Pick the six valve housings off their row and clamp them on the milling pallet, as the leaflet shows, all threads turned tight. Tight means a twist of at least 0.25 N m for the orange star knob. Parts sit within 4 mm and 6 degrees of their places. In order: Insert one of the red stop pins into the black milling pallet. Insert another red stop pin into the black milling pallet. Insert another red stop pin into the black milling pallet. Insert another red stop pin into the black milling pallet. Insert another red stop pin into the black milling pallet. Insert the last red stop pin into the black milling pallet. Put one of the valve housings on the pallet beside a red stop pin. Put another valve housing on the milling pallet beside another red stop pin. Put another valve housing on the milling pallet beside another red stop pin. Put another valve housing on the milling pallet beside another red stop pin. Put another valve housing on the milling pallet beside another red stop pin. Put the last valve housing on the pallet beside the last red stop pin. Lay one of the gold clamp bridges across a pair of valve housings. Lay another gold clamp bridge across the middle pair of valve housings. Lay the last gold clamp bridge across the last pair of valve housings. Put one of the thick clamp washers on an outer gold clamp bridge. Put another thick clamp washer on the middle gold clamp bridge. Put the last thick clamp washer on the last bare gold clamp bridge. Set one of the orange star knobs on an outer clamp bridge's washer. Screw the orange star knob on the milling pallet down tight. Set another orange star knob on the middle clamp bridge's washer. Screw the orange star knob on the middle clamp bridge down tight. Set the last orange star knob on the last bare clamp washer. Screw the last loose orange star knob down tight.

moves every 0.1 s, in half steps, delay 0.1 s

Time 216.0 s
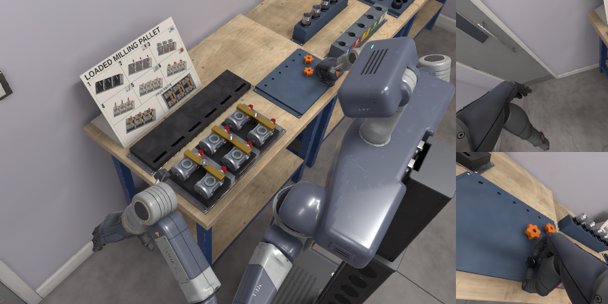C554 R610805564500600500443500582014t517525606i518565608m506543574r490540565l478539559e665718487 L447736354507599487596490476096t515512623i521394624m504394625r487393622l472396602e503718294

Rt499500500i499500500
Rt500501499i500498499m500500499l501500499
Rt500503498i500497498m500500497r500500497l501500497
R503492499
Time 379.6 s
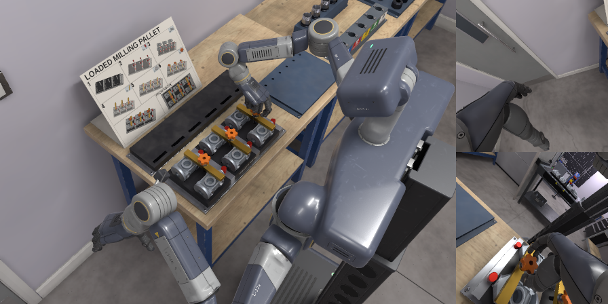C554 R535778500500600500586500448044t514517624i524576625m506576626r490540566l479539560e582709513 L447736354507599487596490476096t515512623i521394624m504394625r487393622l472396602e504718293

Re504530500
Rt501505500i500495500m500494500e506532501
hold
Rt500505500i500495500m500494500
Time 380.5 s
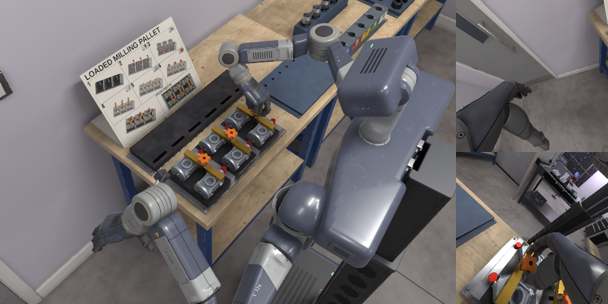C554 R535778500500600500586500448033t515521625i524569626m506570625r490540566l479539560e584714514 L447736354507599487596490476096t515512623i521394624m504394625r487393622l472396602e504718293

R503500499500590500500i499493498l501500497e554522512
R503500499499608502500m500491498r500500497
R503498499499610502500r500500497l501501497e587520511
R503500499500610500500t502517496i498492498m500490497
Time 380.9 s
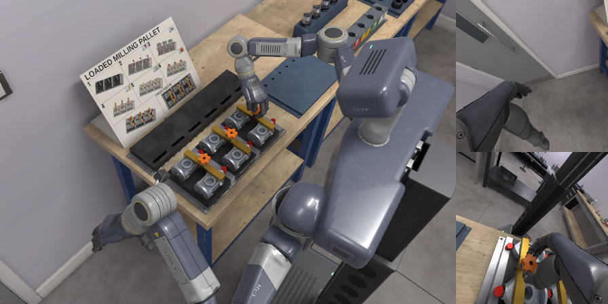C554 R535778500500600500544500410030t515524624i524568625m506569625r490540563l479539557e594719516 L447736354507599487596490476096t515512623i521394624m504394625r487393622l472396602e504718294

R503500499500610500500t502518496r500500497l500500498e603512499
R502500501502610501500t503520495i498491498m499489496r500500497l500500498
R502500501502610501500t503521494i499490497m499488496l500500498e607502483
R502500501499610502500r500501498l500501498e601488478
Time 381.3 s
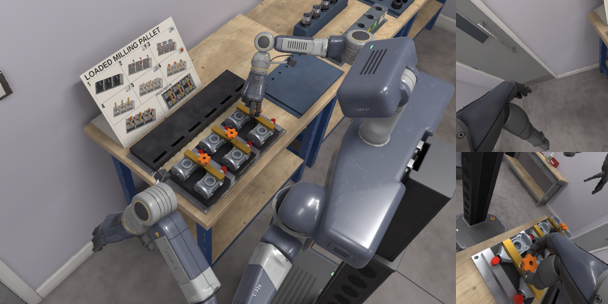C554 R535778500501600501463501407029t515524624i524568625m506569625r490540559l479540554e616721516 L447736354507599487596490476096t515512623i521394624m504394625r487393622l472396602e504718294

R502500501499606502500t502521494
R502500501500592500500
R502500501502576501500r499501499l500501499e532444492
R502500501502570501500
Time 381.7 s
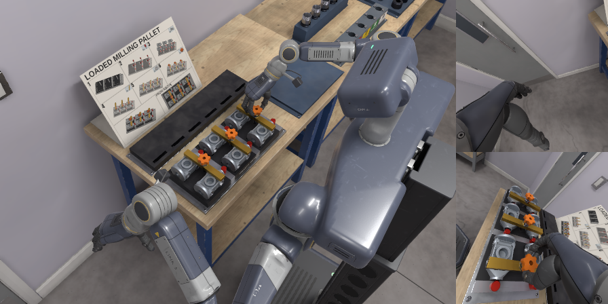C554 R535778500501600500409500459029t515524624i524568625m506569625r491541557l479541552e634717511 L447736354507599487596490476096t515512623i521394624m504394625r487393622l472396602e503718294

R502500501500564500500
R503500499500558500500r500502499e487440501
R503500499500556500500
R503500499499556502500
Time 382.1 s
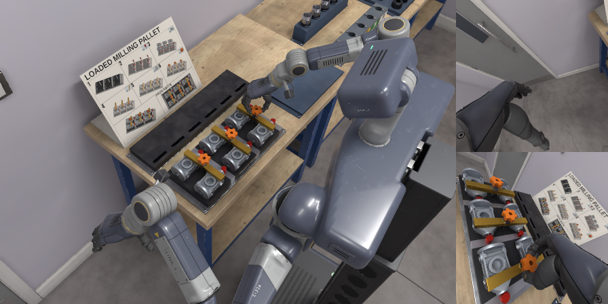C554 R535778500501600501400501506029t515524624i524568625m506568625r490542556l478542551e634702511 L447736354507599487596490476096t515512623i521394624m504394625r487393622l472396602e503718294

R503500499500566500500
R503500499500580500500
R502500501500590500500e436558522
R502500501500600500500e398548524
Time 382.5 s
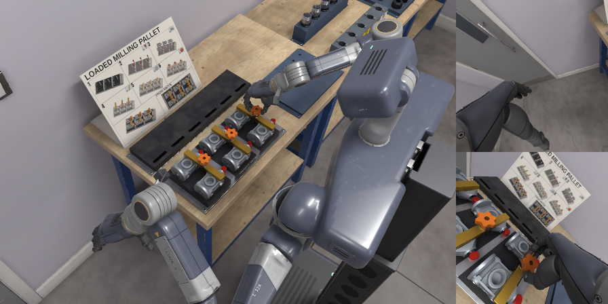C554 R535778500500600500415500553029t515524624i524568625m506569625r490543556l478542551e630710513 L447736354507599487596490476096t515512623i521394624m504394625r487393622l472396602e503718294

R502500501500608500500
R502500501500612500500e370538509
R503500499501596498500e384504502
R503498499502552496500
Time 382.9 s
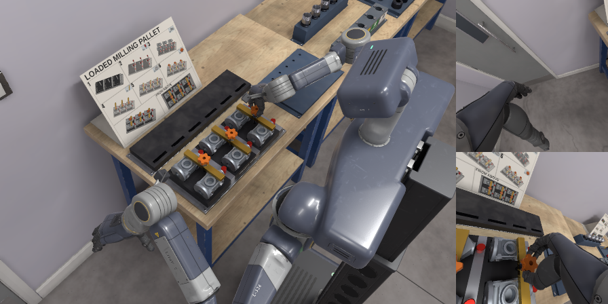C554 R535778500499600499477500597029t515524624i524567625m506568625r490543556l478542551e607720517 L447736354507599487596490476096t515512623i521394624m504394625r487393622l472396602e503718294

R503498499501516498500
hold
hold
Rt501513497i499494499m500493498e497490501
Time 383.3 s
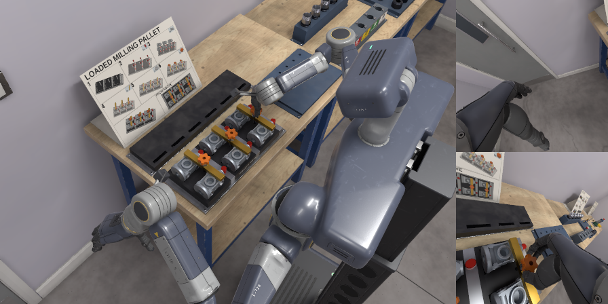C554 R535778500500600500501500600029t515524624i524568625m506568625r490543556l478542551e599719516 L447736354507599487596490476096t515512623i521394624m504394625r487393622l472396602e503718294

Rt500502500i500499500m500499500e496482500
Rt500499500i500501500m500501500e494480499
R503500499500492500500t500498500i500502500m500502500e501474503
R503500499500454500500t500497500i500503500m500503500e543468506 Le494506504
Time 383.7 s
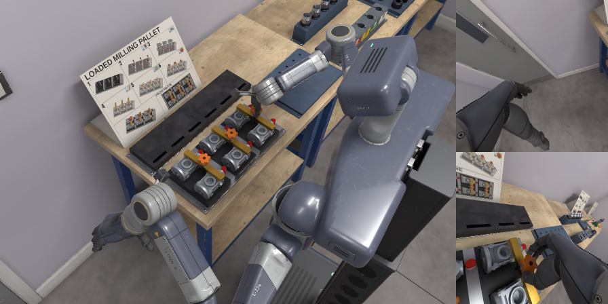C554 R535778500500600500500500600032t515522624i525569625m506570626r490543556l478542551e598716516 L447736354507599487596490475096t515512623i521394624m504394625r487393622l472396602e504718293

R502498501498412499500t500495500i500505500m500506500r500499501l500499501
R504498502498394499500t500496500i500505500r500499502l501498503
R506500501500390500500t500498500i499504500r500498506l501498505
R505498498499396502500r500499504l500499503e607456474
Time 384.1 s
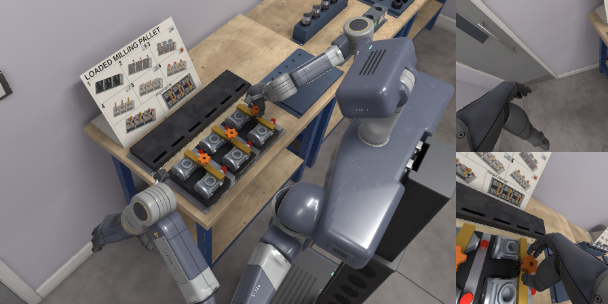C554 R535778500501600500449501586042t515518624i525574625m506575626r490542557l478540552e614709516 L447736354507599487596490475096t515512623i521394624m504394625r487393622l472396602e503719294

R503500497499406502500l500500502e572438475
R500498500499420502500r500500502l500500502
R499496502499436502500e517452486
R499498502499446502500r500500502e508480492
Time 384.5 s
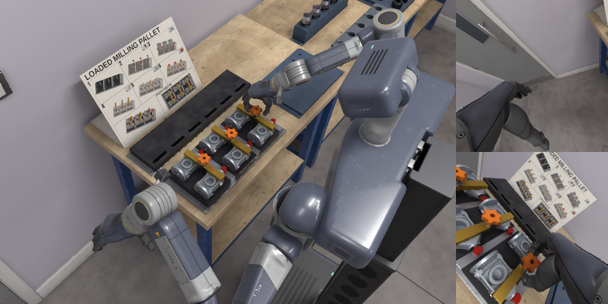C554 R535778499502600500405501532044t515518624i524576625m506576626r490541562l478539556e630697511 L447736354507599487596490476096t515512623i521394624m504394625r487393622l472396602e503719294

R501498503499450502500r500500502l500500502
R503498503499448502500r500500502
R502498501499444502500r500500502
R501500498499438502500l501500501
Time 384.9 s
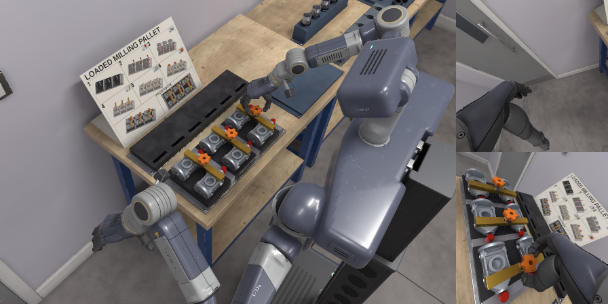C554 R535778500501600500400501493044t515518624i524576625m506576626r490541564l478539558e632697510 L447736354507599487596490476096t515512623i521394624m504394625r487393622l472396602e503719294

R502498496499436502500e490574509
R501500498500424500500
R503500499502404501500e439546519
R501500498500392500500
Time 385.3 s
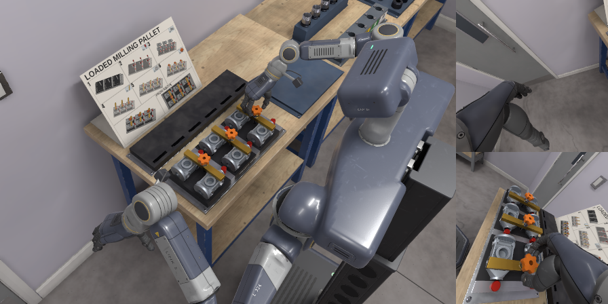C554 R535778500500600500416500446044t515518624i524576625m506576626r490541565l479539559e631713513 L447736354507599487596490476096t515512623i521394624m504394625r487393622l472396602e503719294

R500498500500390500500e395518520
R501500498501390498500
R503500499503388499500e388492506
R503500499503388499500
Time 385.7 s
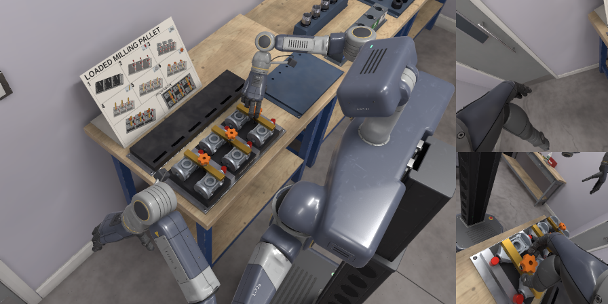C554 R535778500500600500482499402044t515518624i524576625m506576626r490541565l479539559e611718516 L447736354507599487596490476096t515512623i521394624m504394625r487393622l472396602e503718294

R502498501503390499500e395484492
R502500501503390499500e408468486
R502500501503390499500e417450481
R502498501503418499500e440450483
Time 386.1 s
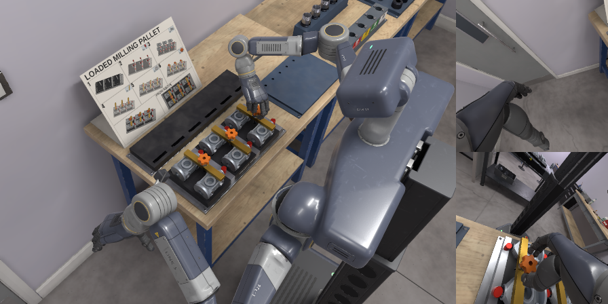C554 R535778499499600499561500421044t515518624i524576625m506576626r490541565l479539559e590714515 L447736354507599487596490476096t515512623i521394624m504394625r487393622l472396602e503719294

R502496501501462498500
hold
hold
hold
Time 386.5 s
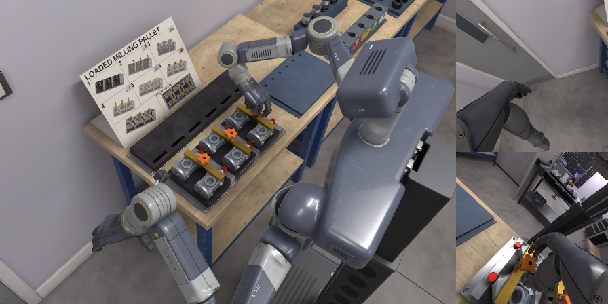C554 R535778499500600500586499449044t515518624i524576625m506576626r490541565l479539559e582707513 L447736354507599487596490476096t515512623i521394624m504394625r487393622l472396602e503719294

hold
hold
R503500499e504518502
Re505532504
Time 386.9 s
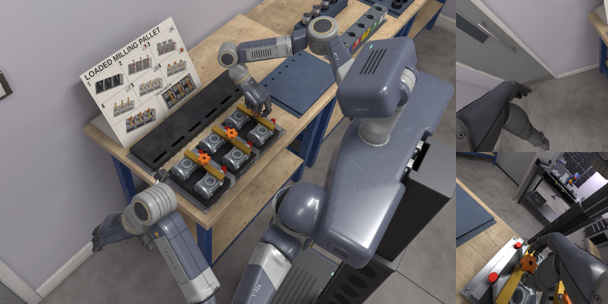C554 R535778500501600500586500448044t515518624i524576625m506576626r490541565l479539559e582708513 L447736354507599487596490476096t515512623i521394624m504394625r487393622l472396602e503719294

Rt500504500i500497500m501496499e508530501
Rt500505500i500495500m501494499e500520500
Rt500505500
Rt500504500i500495500m500495500
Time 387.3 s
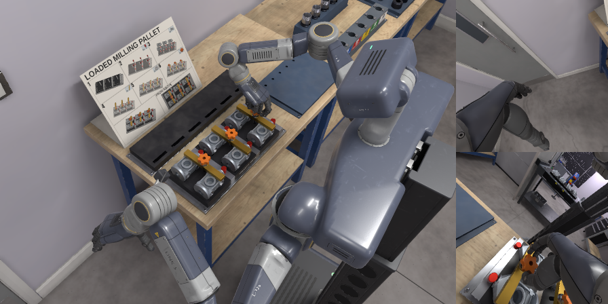C554 R535778500500600500586499448036t515521624i524572625m507572625r490541565l479539559e583713514 L447736354507599487596490476096t515512623i521394624m504394625r487393622l472396602e503719294

Rt500499500i500495500m500496500
Rt500499500i500495500m500501500
R502500501501504503500t500505499i500499499m500499499
R502500501501542503500t501514497i499496498m499495498r500500498l500500498
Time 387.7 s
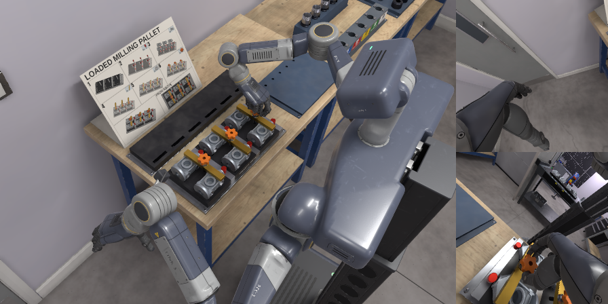C554 R535778499500600500585500448033t515521625i524568626m507570625r490541565l479539559e583713514 L447736354507599487596490476096t515512623i521394624m504394625r487393622l472396602e503719294

R502500501500584500500t501517496i499493498m499492498r500500497e547516512
R502500501500606500500t502514497l501500497
R503500499499610502500r500500497e584520512
R504500500499610502500t503515497i499491498m500492498r500500497l501501498
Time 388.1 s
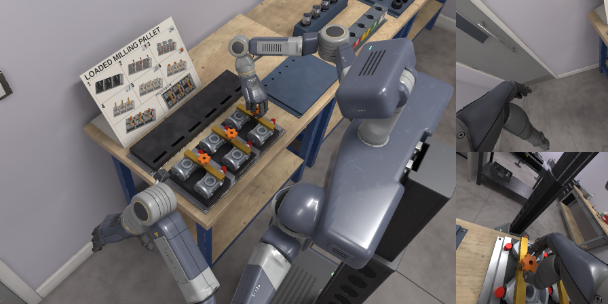C554 R535778500500600501539501408029t514524624i524569625m506569625r490541563l479539557e593716516 L447736354507599487596490475096t515512623i521394624m504394625r487393622l472396602e503719294

R504500500500610500500t503518496i498490498l500500498e602514501
R503500499500610500500t503520495i498489498m500491497r500500497l500500498e605508493
R503500499499610502500l500500498e604498486
R503500499501610503500r500501497l500501498
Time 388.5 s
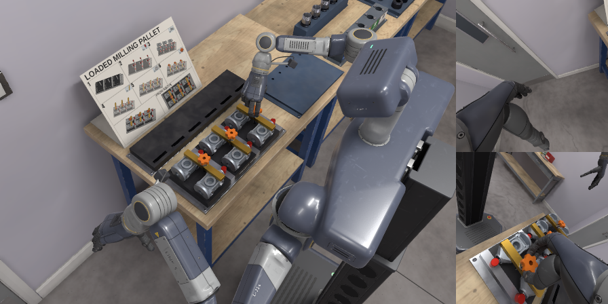C554 R535778500501600500458501409029t514524624i524568625m506568625r490541559l479539554e615719516 L447736354507599487596490476096t515512623i521394624m504394625r487393622l472396602e503719294

R503500499502608501500l500501498e586472478
R503500499499594502500e560452482
R502500501499576502500i498490497r499501499l500501499
R502500501500566500500
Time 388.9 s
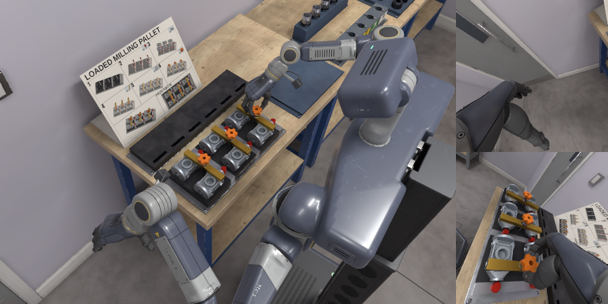C554 R535778500500600500407500463029t514525624i524568625m506568625r490542557l479541552e633713512 L447736354507599487596490476096t515512623i521394624m504394625r487393622l472396602e503719294

R502500501502562501500
R503500499500558500500e490448498
R503500497500554500500e497502501
R503500499500554500500
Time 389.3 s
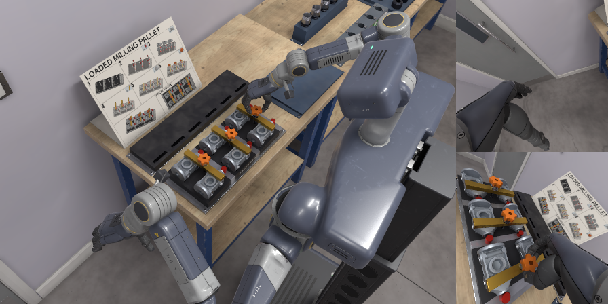C554 R535778500500600500400500507029t514525624i523568625m506568625r490542557l478541551e634700510 L447736354507599487596490476096t515512623i521394624m504394625r487393622l472396602e503719294

R503500499500560500500
R503500499500572500500
R502500501500584500500
R502500501500596500500
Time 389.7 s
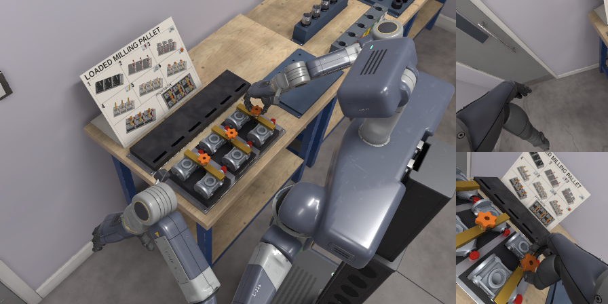C554 R535778500500600500415500553029t514525624i523569625m506569625r490542557l478541551e632709512 L447736354507599487596490476096t515512623i521394624m504394625r487393622l472396602e503719294

R502500501500606500500e384552522
R502500501501610498500
R502500501501608498500e369524505
R503500499501576498500e407500499
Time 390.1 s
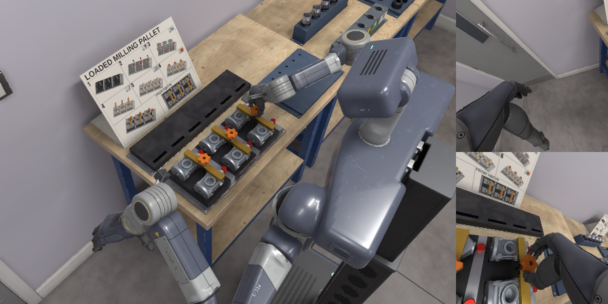C554 R535778500499600499477500597029t514525624i523568625m506568625r490542557l478541551e611721516 L447736354507599487596490476096t515512623i521394624m504394625r487393622l472396602e503719294

hold
R504498500501506498500
hold
R502500501t503517495i499491497m500492497r500501499
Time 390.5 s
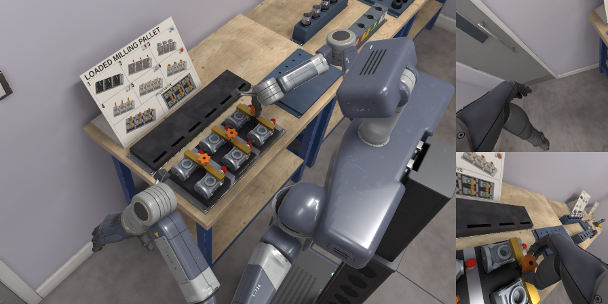C554 R535778500499600500500500600029t514525624i523568625m506568625r490542557l478541551e599721516 L447736354507599487596490476096t515512623i521394624m504394625r487393622l472396602e503719294

Rt501507499i500496499m500497499e496492500
Rt500499500i500501500m500501500r500499500e497482503
Rt500498500i500502500m500502500r500499500
R503498499500498500500t500498500i499503500m500503500e496482500
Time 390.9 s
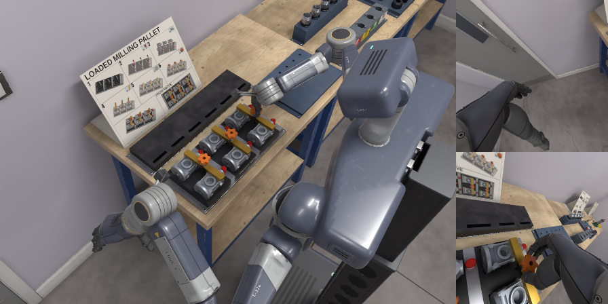C554 R535778500500600501500499600032t514523624i524569625m506569625r490542556l478541551e599719516 L447736354507599487596490476096t515512623i521394624m504394625r487393622l472396602e503719294

R502500501500464500500t500497500i500504500m500504500e533464505
R502500501498418499500t500496500i500505500m500505500r500499502l500499501e588470503
R505498498498396499500t501497500r500499506l501498505
R507498499500390500500t501498500m501502500e625460484
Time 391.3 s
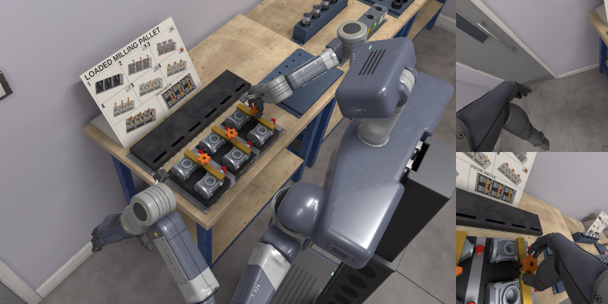C554 R534778500501600500462501592041t514519624i524574625m506575625r490541558l478541552e607714517 L447736354507599487596490476096t515512623i521394624m504394625r487393622l472396602e503719294

R504500500502396501500l500499503
R503500499499404502500r500500502l500500502e577440474
R503500499497414501500r500500502
R502496501499432502500r500500502l501500502
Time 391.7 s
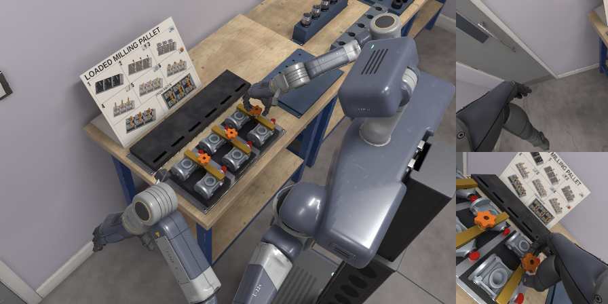C554 R535779499502600500409501541043t515518624i524575625m507576625r490541563l478539557e628703513 L447736354507599487596490476096t515512623i521394624m504394625r487393622l472396602e503719294

R501496503498446504500r500500502e505462489
R501498503499452502500r500500502l500500502
R501498503501452503500e517530501
R500498500500444500500l500500501e524590506
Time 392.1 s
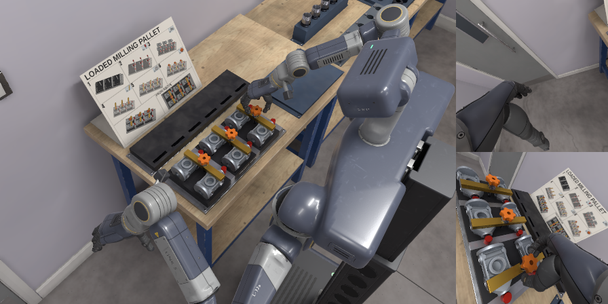C554 R535778500501600501400501501043t515518624i524575625m507576625r490541565l479539559e631694510 L447736354507599487596490476096t515512623i521394624m504394625r487393622l472396602e503718294

R503498499500436500500e519622506
R503498499499432502500e501618503
R503500499499422502500
R501502498500406500500
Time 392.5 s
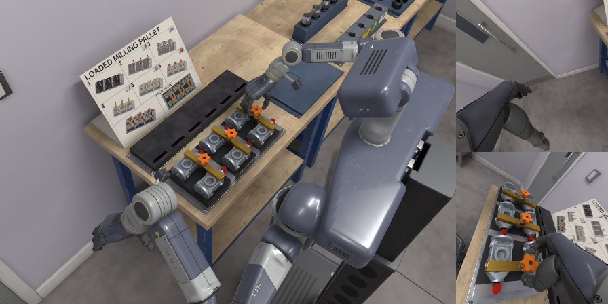C554 R535778500500600500411500455043t515518624i524575625m507576625r490541566l479539560e634715511 L447736354507599487596490476096t515512623i521394624m504394625r487393622l472396602e503718294

R501500498501394498500e409522524
R501500498501390498500
R500498500502388501500e390488518
R503498499502388501500e386470512
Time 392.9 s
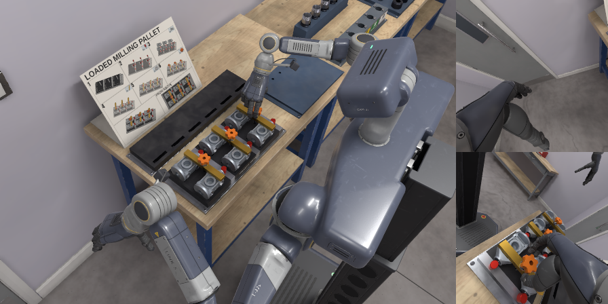C554 R535778500499600500470499405043t515518624i524575625m507576625r490541566l479539560e618723515 L447736354507599487596490476096t515512623i521394624m504394625r487393622l472396602e503719294

R503498499503390499500
R502500501503390499500e396470494
R502500501503388499500e396452488
R500498500503388499500e408438482 Le500498500
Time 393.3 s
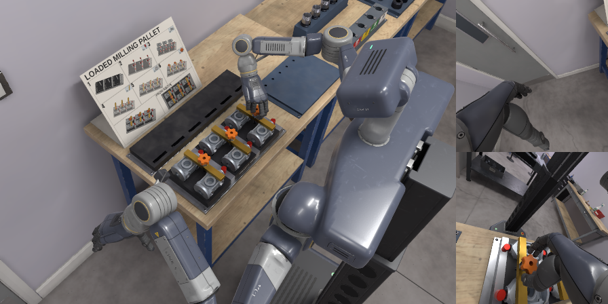C554 R535779499499600499550500414043t515518624i524575625m507576625r490541566l479539560e595718516 L447736354507599487596490476096t515512623i521394624m504394625r487393622l472396602e503719294

R502498501503414499500e435452483
R502498501503460499500
hold
R504500502500500500500
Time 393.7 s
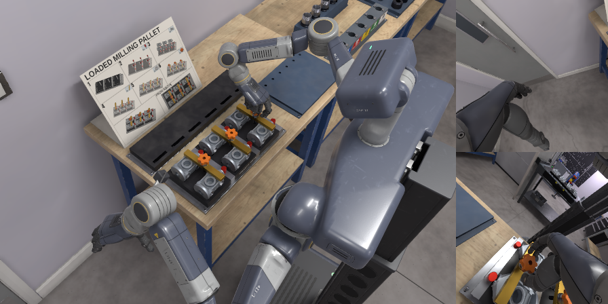C554 R535778499500600500586500448043t515518624i524575625m507576625r490541566l479539560e582708513 L447736354507599487596490476096t515512623i521394624m504394625r487393622l472396602e503719294

hold
hold
hold
hold
Re502512501
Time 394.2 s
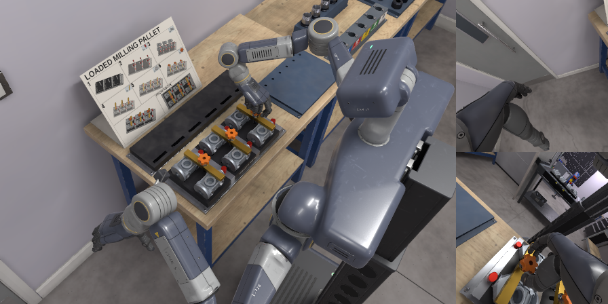C554 R535778500500600500585500448043t515518624i524575625m507576625r490541566l479539560e582709513 L447736354507599487596490476096t515512623i521394624m504394625r487393622l472396602e503719294

Re506522502
Rt500503500i500498500m500498500e502532501
Rt500505500i500496500m500496500
Rt500505500m500496500
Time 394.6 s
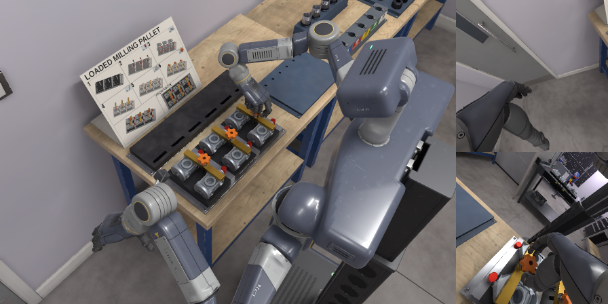C554 R535778500500600500585500448042t515518624i524575625m507575625r490541566l479539560e583713514 L447736354507599487596490476096t515512623i521394624m504394625r487393622l472396602e503719294

Rt500505500i500496500m500496500
Rt500504500i500496500m500496500
Rt500499500i500496500m500496500
R502498501500502500500t500502499i499500500m500499500
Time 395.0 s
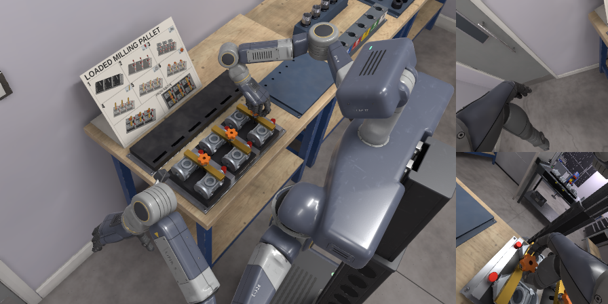C554 R535778500500600500585500448032t515523625i524570625m506570625r490541566l479539560e583713514 L447736354507599487596490476096t515512623i521394624m504394625r487393622l472396602e503719294

R502500501500536500500t501511498i499497500m500497499r500500499l500500499
R502500501502580501500t502520495i499493498m499493497r500500497l501500497
R504500500500604500500t503522494i499489497m499491496e572524514
R506500501499610502500t503520494r500500497l501501497e586518513
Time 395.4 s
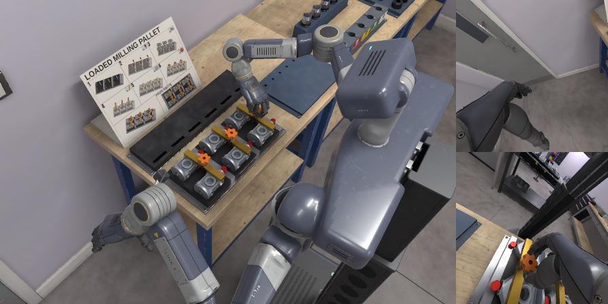C554 R534778500500600501559501419029t514525624i523570625m506569625r490541564l479539558e588716515 L447736354507599487596490476096t515512623i521394624m504394625r487393622l472396602e503719294

R504500500499612502500t504521494i499489497m500491497r500500497l501500497
R505498498499612502500l500500498e608516501
R505498498499612502500r500500497l500500498
R505500498500610500500e609500486
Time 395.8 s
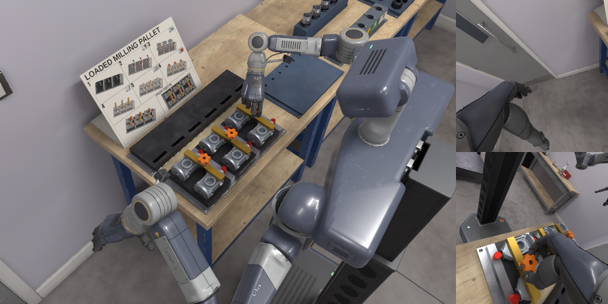C554 R535779500500600501480501402029t513525624i524570625m506569624r490540561l479539555e608720517 L447736354507599487596490476096t515512623i521394624m504394625r487393622l472396602e503719294

R503500497499610502500r500501497l500501498
R503498499499610502500e590472478
R503498497499596502500
R503500497499580502500t505521494r500501498l500501499e536446487
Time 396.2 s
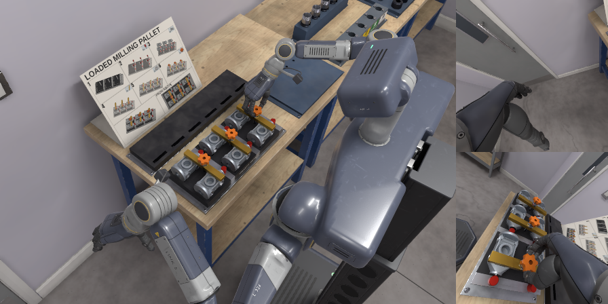C554 R535779500501600500415501448029t513526624i524570625m506569625r490541558l479540552e630717513 L447736354507599487596490476096t515512623i521394624m504394625r487393622l472396602e503719294

R501500498500570500500
R502500496502564501500
R502500496501558503500e494452498
R502500496499556502500t504519495m500492498r499501500l500501499
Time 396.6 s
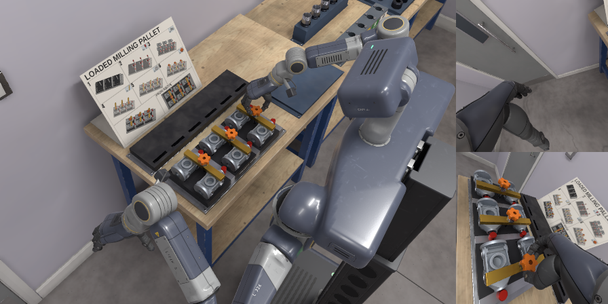C554 R535779500501600501400501497029t514525624i524570625m506569624r490542556l478541551e634704511 L447736354507599487596490476096t515512623i521394624m504394625r487393622l472396602e503719294

R502500496500556500500t505521494m500491497
R502500496500562500500
R502500496500574500500
R501500498499584502500
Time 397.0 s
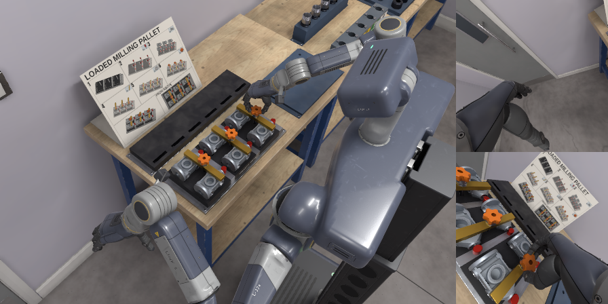C554 R535779500501600500409501541029t514525624i524570625m507569625r490543556l478542551e633705511 L447736354507599487596490476096t515512623i521394624m504394625r487393622l472396602e503719294

R499500497499596502500e412556523
R499498497500606500500
R498498499503610499500
R498500499503606499500e367526501
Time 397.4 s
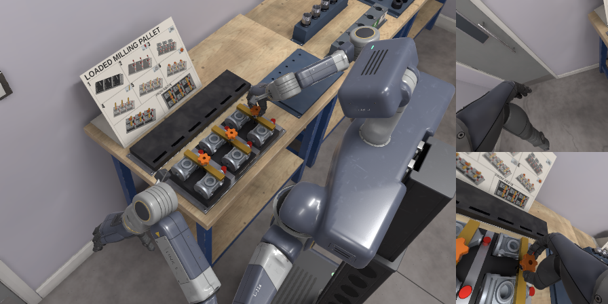C554 R535779500499600499460501591029t514525624i524569625m507568625r490543556l478542551e617717516 L447736354507599487596490476096t515512623i521394624m504394625r487393622l472396602e503719294

R500498500501570498500e413492499
R500498500501528498500
hold
hold
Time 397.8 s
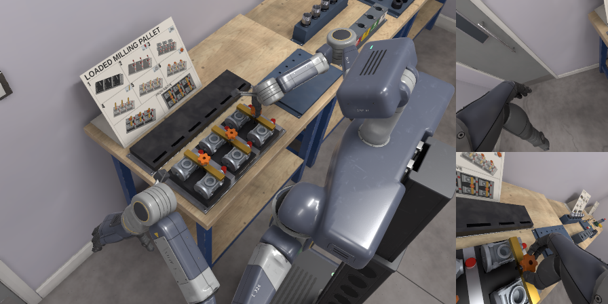C554 R535779499500600500500500600029t514525624i524569625m506568625r490543556l478542551e599720516 L447736354507599487596490475096t515512623i521394624m504394625r487393622l472396602e503719294

Rt505517496i499491498m499493498e496494500
Rt502507499i499497500m500497500e495482502
Rt500499500i500501500m500501500
R500498500500492500500t500498500i500502500m501502500e500480500
